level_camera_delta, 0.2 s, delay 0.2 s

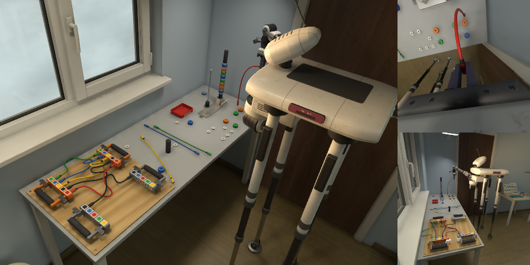R 447 771 1755, 0 100 -1, 60 1 80, 12. Base. Camera 1155, 4 60 80, 100 -7 0

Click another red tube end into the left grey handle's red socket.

R500499499500500500488 B483529501
